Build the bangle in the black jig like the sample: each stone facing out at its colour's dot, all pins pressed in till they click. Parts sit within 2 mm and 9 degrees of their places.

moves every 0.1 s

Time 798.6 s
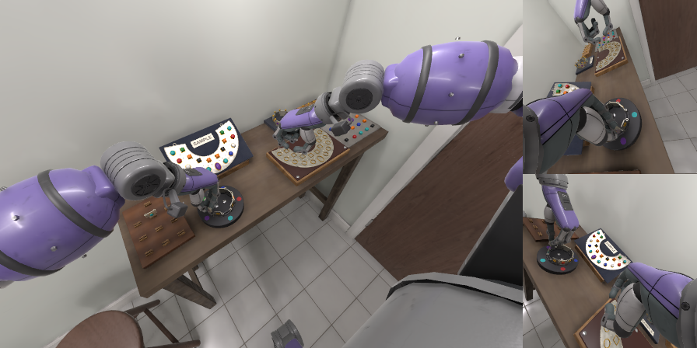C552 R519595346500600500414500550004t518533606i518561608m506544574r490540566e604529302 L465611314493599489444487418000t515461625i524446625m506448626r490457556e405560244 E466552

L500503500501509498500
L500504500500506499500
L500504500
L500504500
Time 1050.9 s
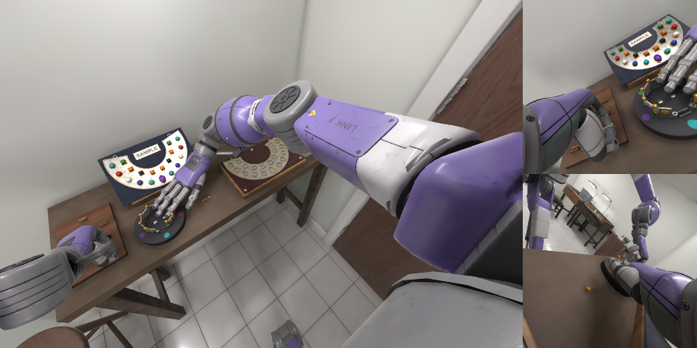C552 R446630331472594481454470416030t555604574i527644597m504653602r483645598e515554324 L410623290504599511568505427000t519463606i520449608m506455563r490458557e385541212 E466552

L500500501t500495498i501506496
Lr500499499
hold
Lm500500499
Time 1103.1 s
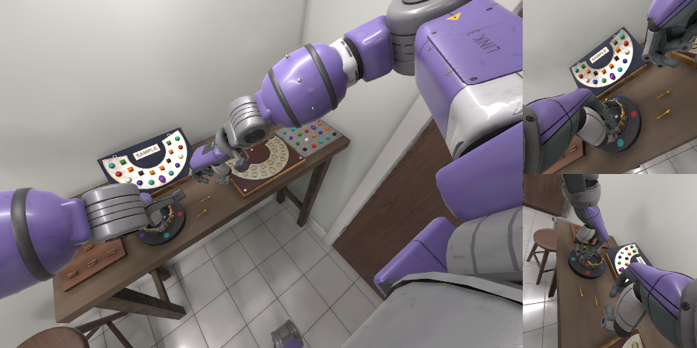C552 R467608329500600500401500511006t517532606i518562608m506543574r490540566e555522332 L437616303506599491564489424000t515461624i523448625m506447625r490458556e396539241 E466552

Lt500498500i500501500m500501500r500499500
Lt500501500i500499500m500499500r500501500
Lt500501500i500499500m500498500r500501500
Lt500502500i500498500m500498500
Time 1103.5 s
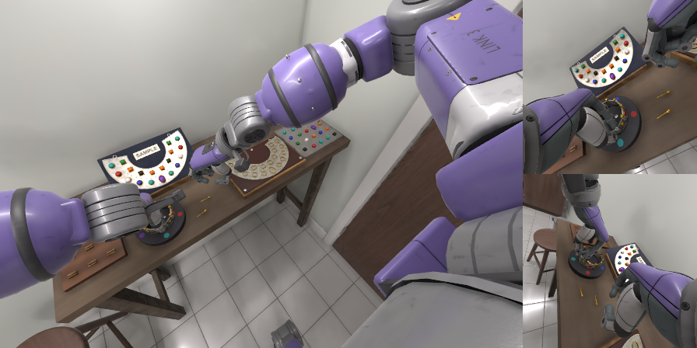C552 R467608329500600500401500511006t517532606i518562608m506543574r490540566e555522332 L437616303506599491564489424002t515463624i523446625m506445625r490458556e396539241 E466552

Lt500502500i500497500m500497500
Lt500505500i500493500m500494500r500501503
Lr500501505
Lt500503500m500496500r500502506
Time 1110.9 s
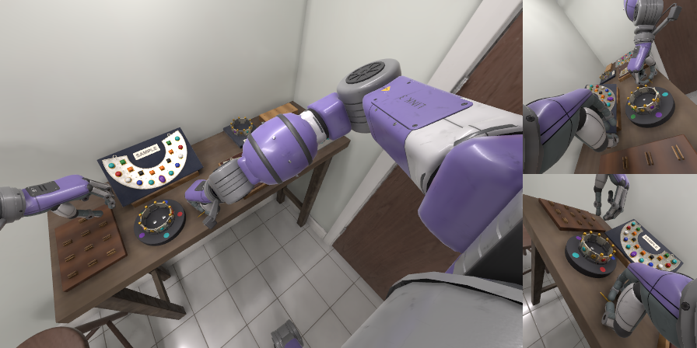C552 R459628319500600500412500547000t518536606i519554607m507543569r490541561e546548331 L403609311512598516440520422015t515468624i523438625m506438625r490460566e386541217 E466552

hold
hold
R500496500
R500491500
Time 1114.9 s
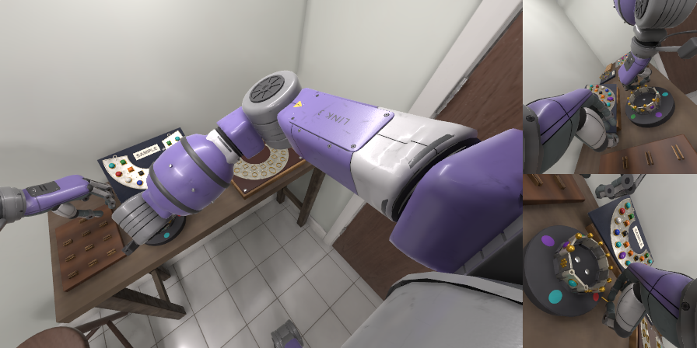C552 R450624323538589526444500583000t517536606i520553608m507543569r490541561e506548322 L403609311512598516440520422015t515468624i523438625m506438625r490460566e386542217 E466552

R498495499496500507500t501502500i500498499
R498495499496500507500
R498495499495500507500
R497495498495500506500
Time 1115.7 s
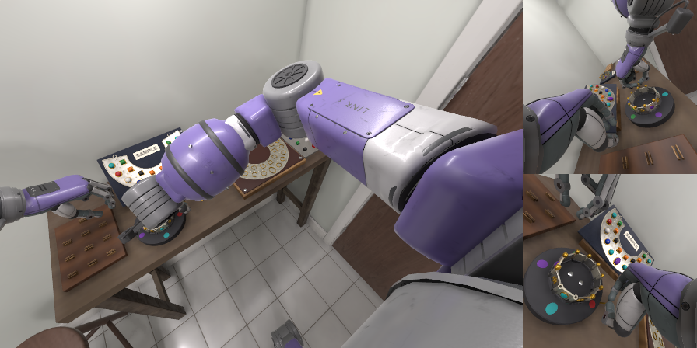C552 R447620321521597514444500583000t518536607i519554608m507543569r490541561e514546326 L403609311512598516440520422015t515468624i523438625m506438625r490460566e386541217 E466552

R497497498495500506500
R497498498496500506500
R498498499497500505500
R499495499498500503500
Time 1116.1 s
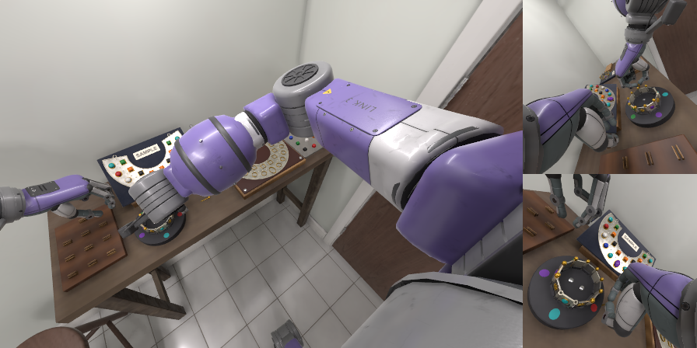C552 R446620320512599508444500583000t518536607i519553608m507543569r490541561e518547327 L403609311512598516440520422015t515468624i523438625m506438625r490460566e386541217 E466552

R501490501
R503487502
R504487503
R503488502
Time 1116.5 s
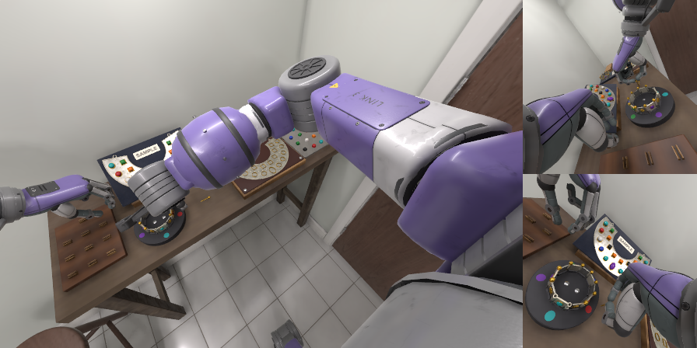C552 R446615321512599508444500583000t518536607i519553608m507543569r490541561e520545328 L403609311512598516440520422015t515468624i523438625m506438625r490460566e386541217 E466552

R502491501
hold
hold
hold
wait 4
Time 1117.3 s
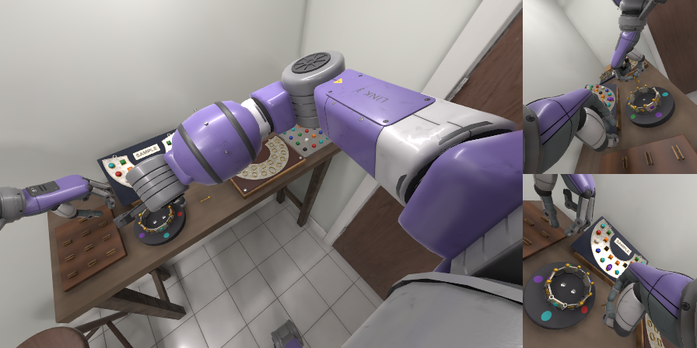C552 R447613321512599508444500583000t518536607i519553608m507543569r490541561e521544329 L403609311512598516440520422015t515468624i523438625m506438625r490460566e386541217 E466552

R501498495500500499500e497496500
R502496489e494495499
R502493482501500498500
R501493478501500497500
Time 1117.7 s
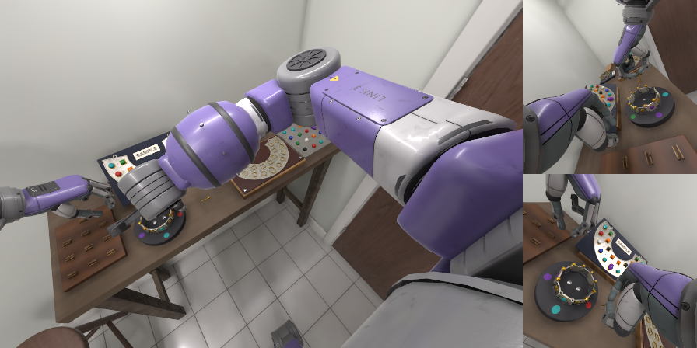C552 R448611316514599509444501583000t518536607i519553608m507543569r490541561e519542329 L403609311512598516440520422015t515468624i523438625m506438625r490460566e386541217 E466552

R497493477500500496500
R492495478500500496500
R485498480500500496500
R481501484501500497500
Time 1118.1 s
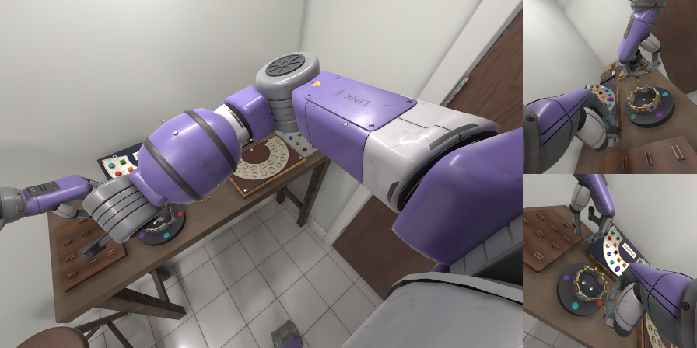C552 R444609307519598509444503583000t518536607i519553608m507543569r490541561e511543325 L403609311512598516440520422015t515468624i523438625m506438625r490460566e386541217 E466552

R483503490501500497500
R488504495
R493503498
Re497497499
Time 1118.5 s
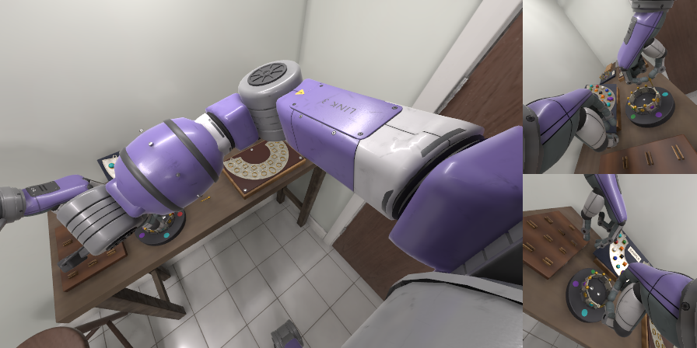C552 R439610305521597510444504583000t518536607i519553608m507543569r490541561e504544322 L403609311512598516440520422015t515468624i523438625m506438625r490460566e386541217 E466552

hold
hold
hold
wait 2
R500501500498500500500
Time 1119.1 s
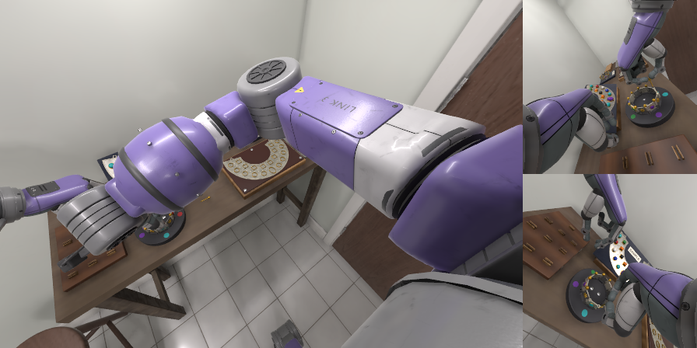C552 R439610305521597510444504583000t518536607i519553608m507543569r490541561e504543322 L403609311512598516440520422015t515468624i523438625m506438625r490460566e386541217 E466552

R500502501496500500500
R500503501496500500500
R500504501
R500506500499500501500
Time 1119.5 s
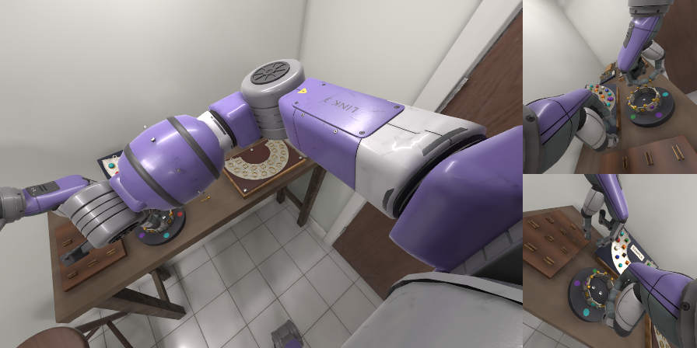C552 R439612305521598505444507583000t518536607i519553608m507543569r490541561e505544322 L403609311512598516440520422015t515468624i523438625m506438625r490460566e386541217 E466552

R500506500
R500505500
hold
Rt499503499
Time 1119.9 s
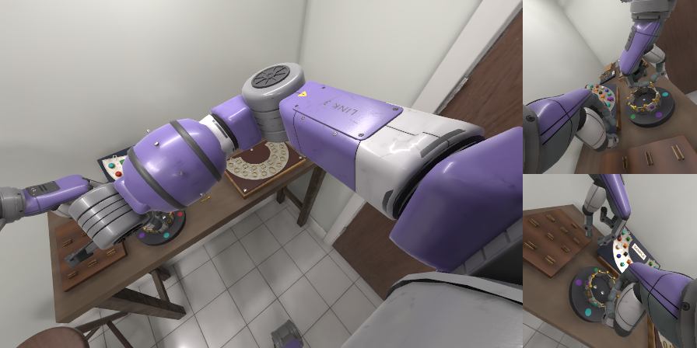C552 R439614305520598505444507583000t518536607i519553608m507543569r490541561e506545322 L403609311512598516440520422015t515468624i523438625m506438625r490460566e386541217 E466552

hold
hold
R501501500
R501502500
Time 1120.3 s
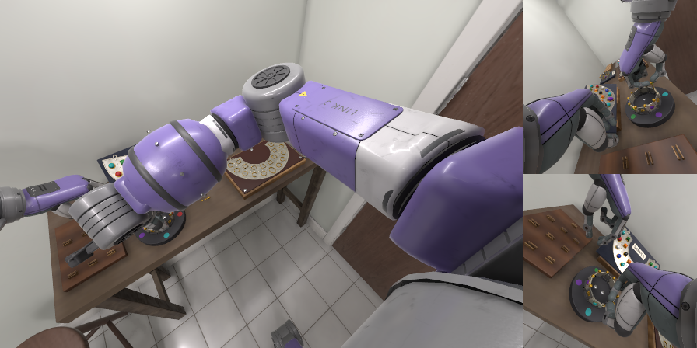C552 R440614305520598505444507583000t517537607i519554608m507543569r490541561e506545322 L403609311512598516440520422015t515468624i523438625m506438625r490460566e386541217 E466552

R501504500
R500504500
R500503500
R500502500
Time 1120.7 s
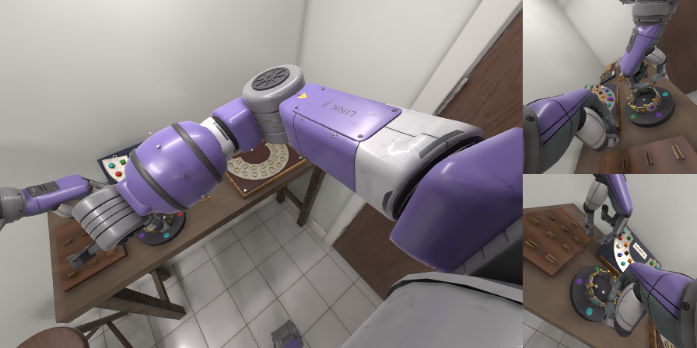C552 R440615305520598505444507583000t517536607i519553607m507543569r490541561e506546322 L403609311512598516440520422015t515468624i523438625m506438625r490460566e386541217 E466552

hold
hold
hold
R500501500497500505500t501505497i501495498
R501502501494501509500t501509495i501492496m500501499r500500499
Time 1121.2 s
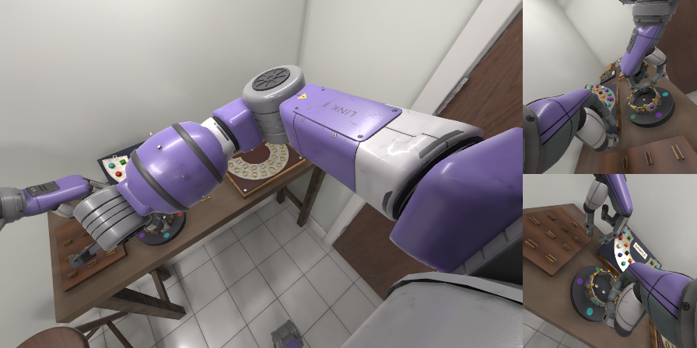C552 R440615305518598504444507583000t517536607i519553607m507543569r490541561e507546323 L403609311512598516440520422015t515468624i523438625m506438625r490460566e386541217 E466552

R502503501495501508500t502514492i502488493m500500497r500501497
R501505500t503516490i503486491
R500506499t503518488i504484489m500500497r500501497
R500507500t503521486i504482487
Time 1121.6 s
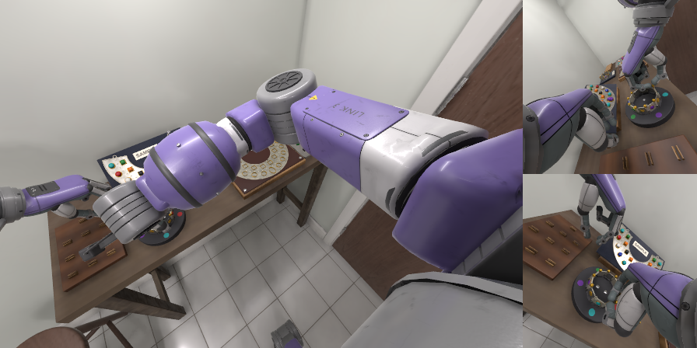C552 R440616305511599499444507583000t517537607i519553608m507543566r490542558e511548324 L403609311512598516440520422015t515468624i523438625m506438625r490460566e386541217 E466552

R500507500t504523484i505480485m500501498r500501498
R500507500t504525482i505479483m500501498
hold
R501504500
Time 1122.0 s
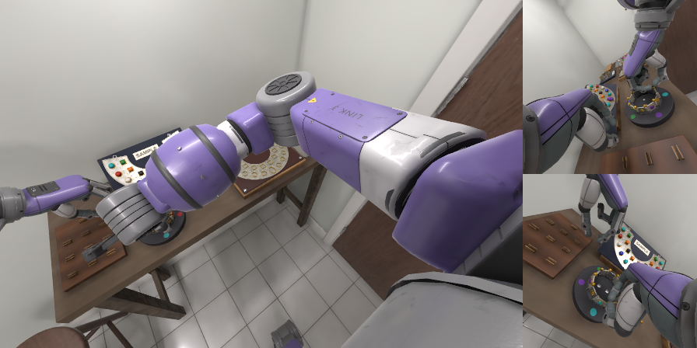C552 R439618305511599499444507583000t517537607i519554608m507545563r490543556e511549324 L403609311512598516440520422015t515468624i523438625m506438625r490460566e386541217 E466552

hold
hold
R500500500500500500500
hold
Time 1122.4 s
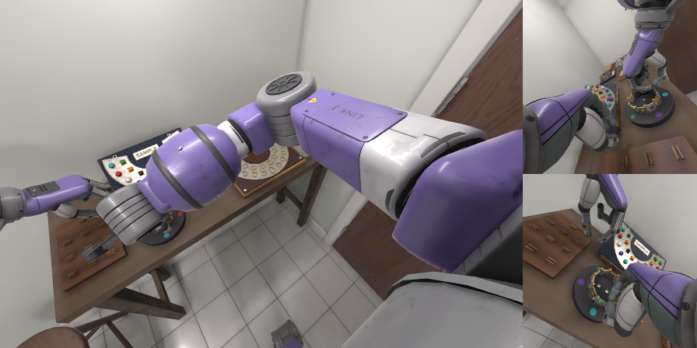C552 R440618305511599499444507583000t517537607i519553608m507545563r490543556e511549324 L403609311512598516440520422015t515468624i523438625m506438625r490460566e386541217 E466552

hold
hold
hold
R500501500t503517489i503485490
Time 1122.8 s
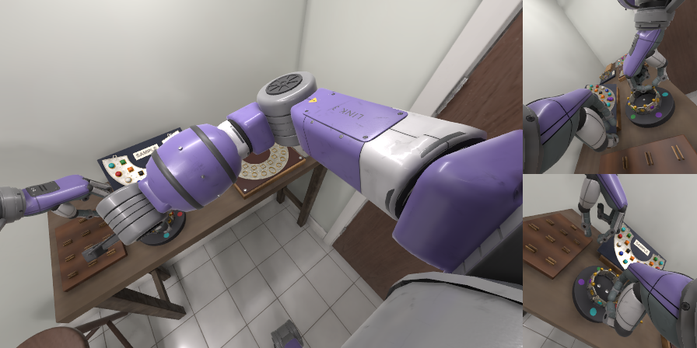C552 R440617305511599499444506583000t517537607i519554608m507545563r490543556e511549324 L403609311512598516440520422015t515468624i523438625m506438625r490460566e386541217 E466552

R500502500t501504498i501496498
R500503500t500499500i500501500
Rt500498500i500502500
R501503499t500497500i499503500
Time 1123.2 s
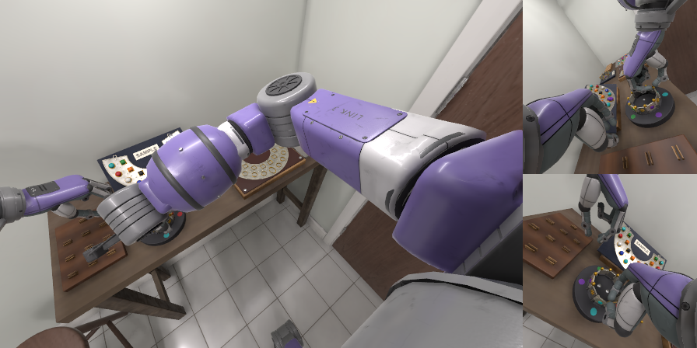C552 R440618305511599499444506583000t517536607i519555608m507545563r490543556e511549324 L403609311512598516440520422015t515468624i523438625m506438625r490460566e386541217 E466552

Rt500497500i499503500
Rt500494501i499507500m500499503r500499502
Rt500497500m500499506r500498506
Rr500497507
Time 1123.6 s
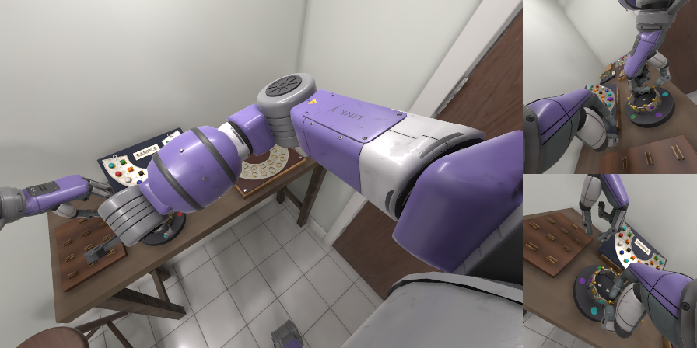C552 R440618305511599499444506583006t517531607i518561608m507544567r490542560e511550324 L403609311512598516440520422015t515468624i523438625m506438625r490460566e386541217 E466552

Rm500500506r500498506
Rm500500506r500499504
Rr500500503
hold
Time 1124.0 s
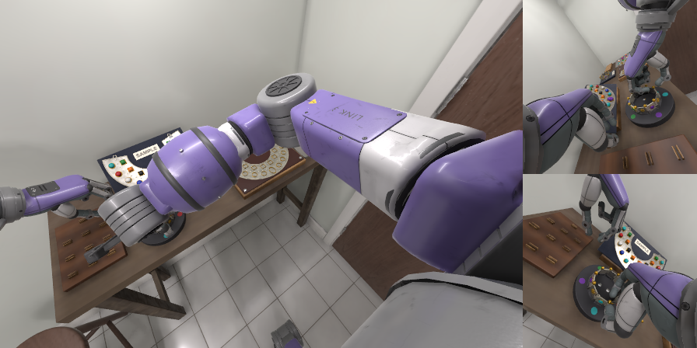C552 R440618305511599499444506583006t517532607i518562608m507544574r490540565e511550324 L403609311512598516440520422015t515468624i523438625m506438625r490460566e386541217 E466552

hold
R500497501
R503488504499499500500
R509482511499498500500
R520484525500494502500
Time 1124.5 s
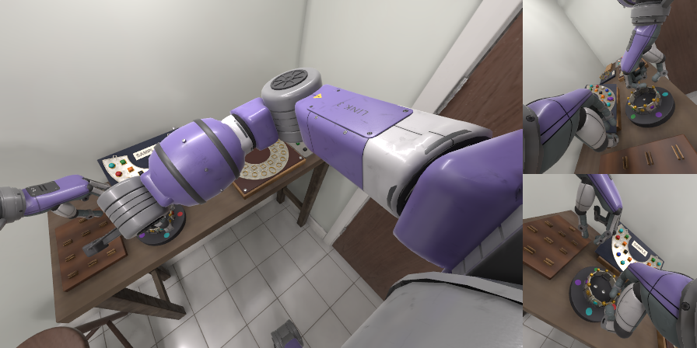C552 R441614307511599499443507582006t517532607i518562608m507544574r490540566e514547326 L403609311512598516440520422015t515468624i523438625m506438625r490460566e387541217 E466552

R530491535500489504500e552484519
R535497540500484505500e564485517
R534501538499483506500e565488510
R531507536499484505500e559493504
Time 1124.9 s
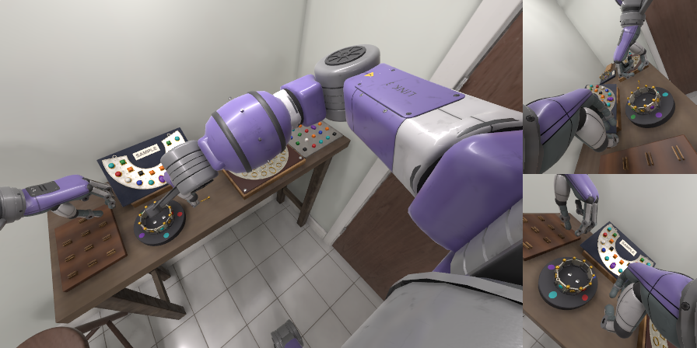C552 R453612322504600500428503569006t517532607i518562608m507544574r490540566e537542332 L403609311512598516440520422015t515468624i523438625m506438625r490460566e386541217 E466552

R527512532499488504500e548497500
R517515519499493502500e526503498
R507513508e510505498
R501508502e501503499
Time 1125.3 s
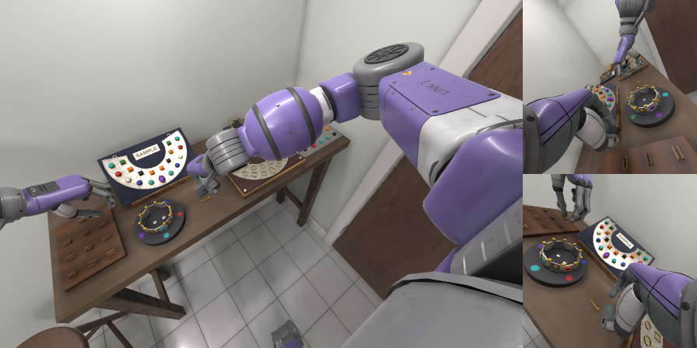C552 R461617331500600499420501560006t517532607i518562608m507544574r490540566e550542332 L403609311512598516440520422015t515468624i523438625m506438625r490460566e386541217 E466552

hold
hold
hold
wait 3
R498504498
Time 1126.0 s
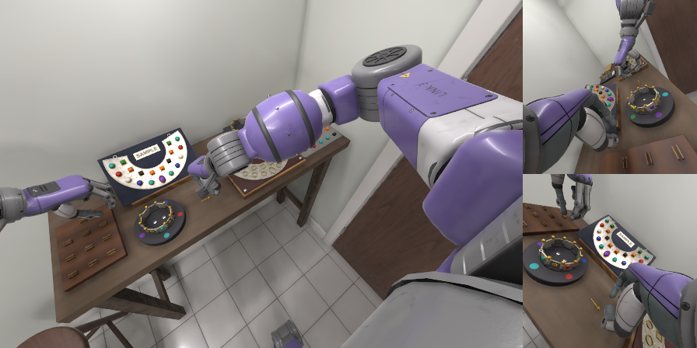C552 R461618331501600499420501561006t517532607i518562608m507544574r490540566e550543332 L403609311512598516440520422015t515468624i523438625m506438625r490460566e386542217 E466552

R497509496501500501500
R497514497
R499516499
R499516500
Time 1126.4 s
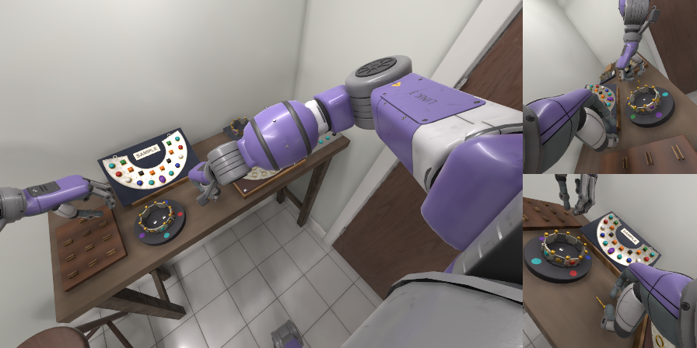C552 R460624330500600500420500561006t517532607i518562608m507544574r490540566e548546331 L403609311512598516440520422015t515468624i523438625m506438625r490460566e386542217 E466552

R500513499
R500507500
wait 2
R500500500
hold
R500502500
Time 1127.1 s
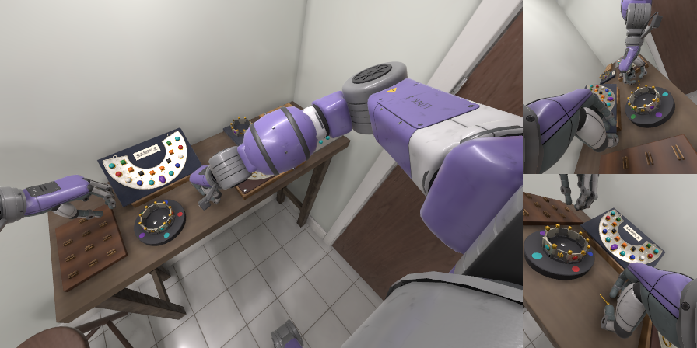C552 R460627330500600500420500561006t517532607i518562608m507544574r490540566e548548331 L403609311512598516440520422015t515468624i523438625m506438625r490460566e386542217 E466552

R501504500
R501505500
R500504500
R500504500
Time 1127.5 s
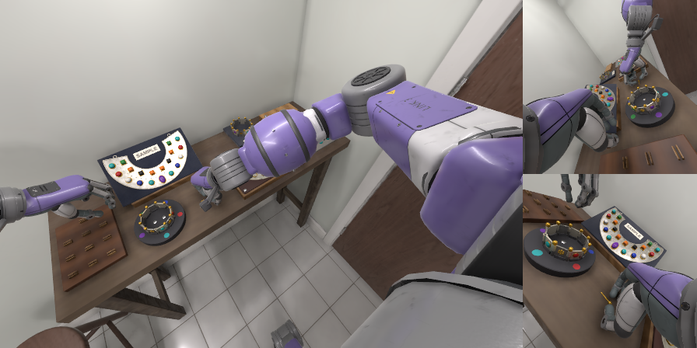C552 R460628330500600500420500561006t517532607i518562608m507544574r490540566e548549330 L403609311512598516440520422015t515468624i523438625m506438625r490460566e386542217 E466552

R500504500
hold
R500500500
Rt501500500
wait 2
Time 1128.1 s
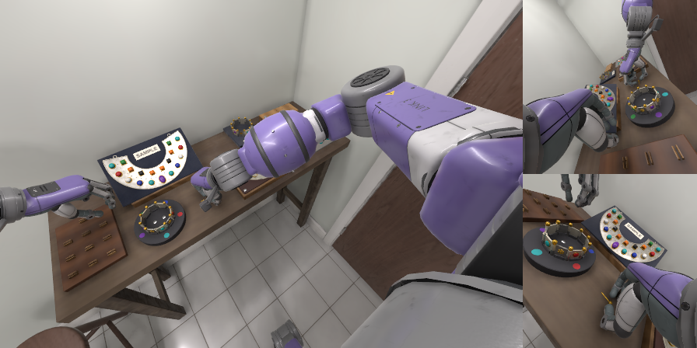C552 R460629330500600500420500561006t518532606i518562608m507544574r490540566e548550330 L403609311512598516440520422015t515468624i523438625m506438625r490460566e386542217 E466552

hold
Ri499500500
Rt499505500i500496500
Rt500505500i501495500
hold
Rt500502500i500495500
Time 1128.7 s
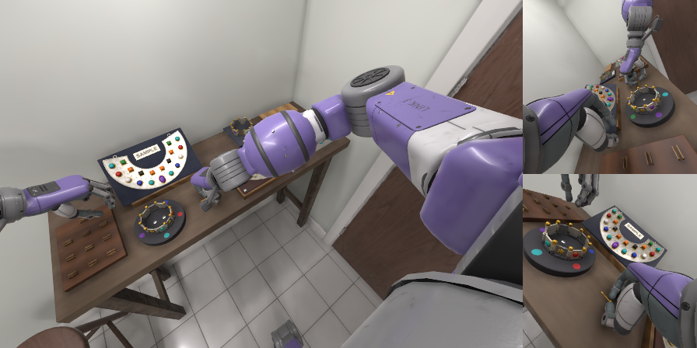C552 R460629330500600500420500561000t518536607i519557608m507544574r490540566e548550330 L403609311512598516440520422015t515468624i523438625m506438625r490460566e386542217 E466552

Ri500495500
Rt500501500
Rt500498499i500499499
Rt500500498m500500498r500500498
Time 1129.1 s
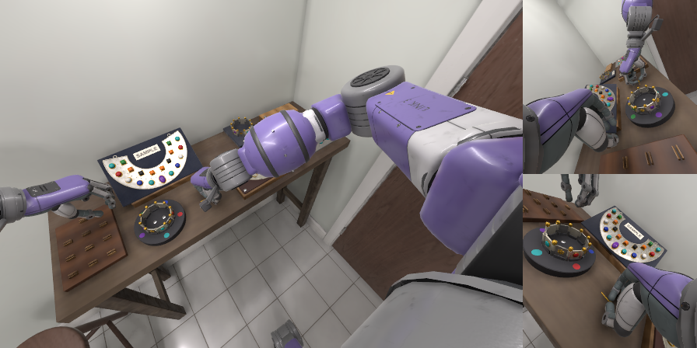C552 R460629330500600500420500561000t517535606i519555608m507544574r490540566e548550330 L403609311512598516440520422015t515468624i523438625m506438625r490460566e386542217 E466552

Rt500502498i500498499m500500497r500500497
hold
Rt500502500m500500497r500500497
R500501499r500501498
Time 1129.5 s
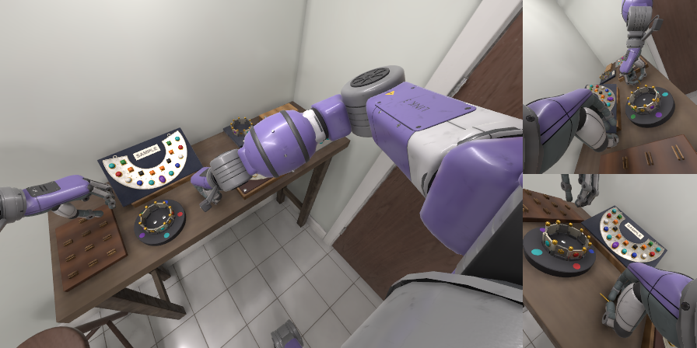C552 R460629330500600500420500561000t517536606i519554608m507544570r490540562e548550330 L403609311512598516440520422015t515468624i523438625m506438625r490460566e386542217 E466552

Ri500498499m500500498
hold
hold
R500496500
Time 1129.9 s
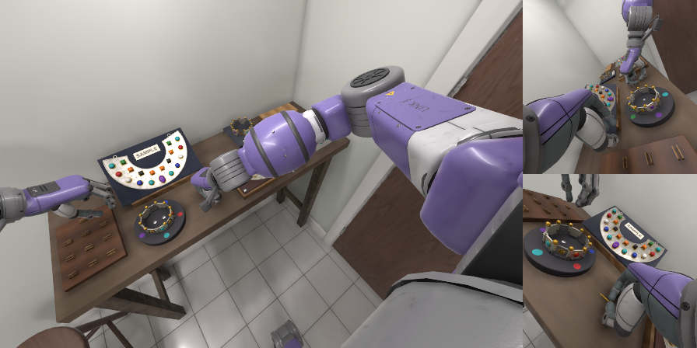C552 R460629330500600500420500561000t517536606i519554607m507544569r490541561e548550330 L403609311512598516440520422015t515468624i523438625m506438625r490460566e386542217 E466552

R500491500
R500486501
R500485501
R500483501
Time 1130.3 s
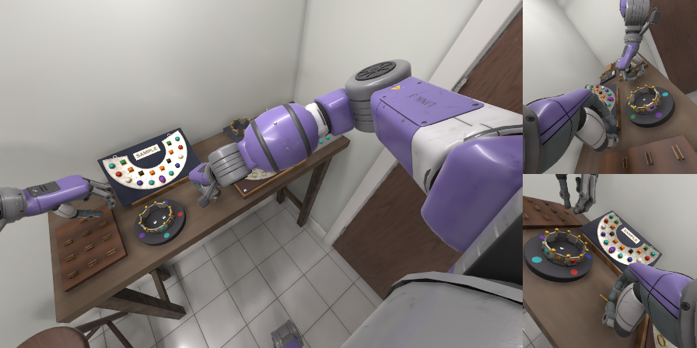C552 R460623330500600500420500561000t517536606i519554607m507544569r490541561e549547331 L403609311512598516440520422015t515468624i523438625m506438625r490460566e386542217 E466552

R500484500
R500485500
R500489500
R500494500
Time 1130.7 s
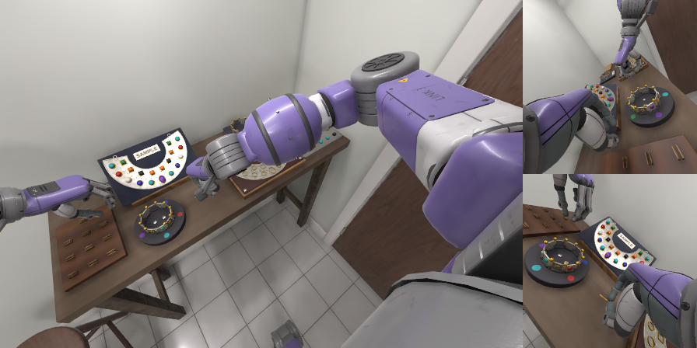C552 R460618330500600500420500561000t517536606i519554607m507544569r490541561e550545331 L403609311512598516440520422015t515468624i523438625m506438625r490460566e386542217 E466552

hold
hold
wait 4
R500489500502502498500e496492502
R498479499504503496500e491487503
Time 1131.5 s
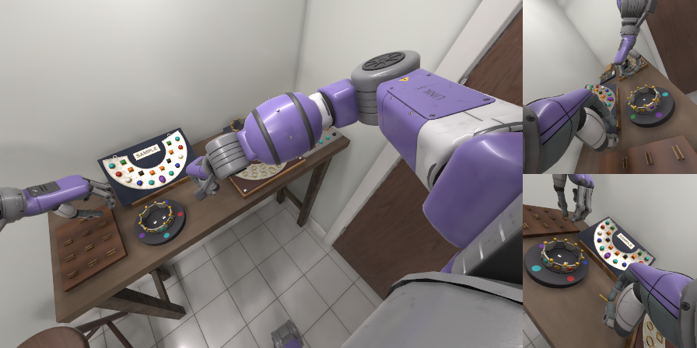C552 R460617330501600501421500561000t517536606i519554607m507544569r490541561e549543332 L403609311512598516440520422015t515468624i523438625m506438625r490460566e386542217 E466552

R493473495508506493500e476485504
R488476491511510490500
R481485488514512487500
R477497486514513485500
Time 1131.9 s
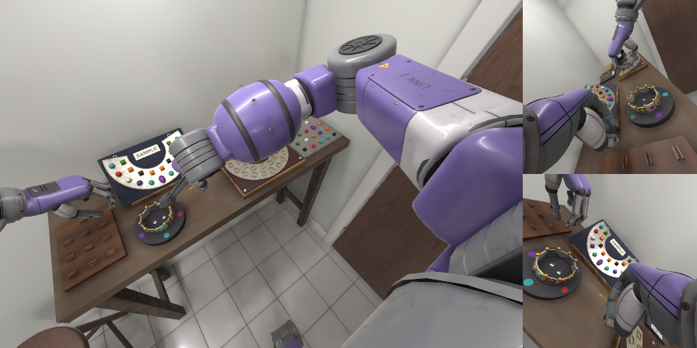C552 R456607327514598514429500570000t517536606i519554607m507544569r490541561e534539332 L403609311512598516440520422015t515468624i523438625m506438625r490460566e386542217 E466552

R480514488514513484500
R486525491513512485500
R493534495510509487500e455520479
R497538497507507490500e468521481
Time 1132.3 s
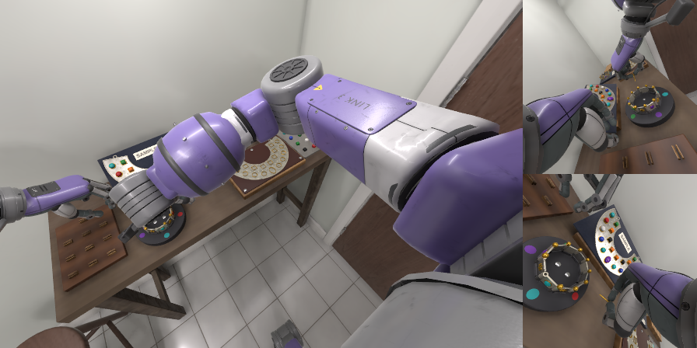C552 R451615324537589526442500581000t517536606i519554607m507544569r490541561e511545325 L403609311512598516440520422015t515468624i523438625m506438625r490460566e387542218 E466552

R499532499504504495500e482518486
R500521500
R500509501
hold
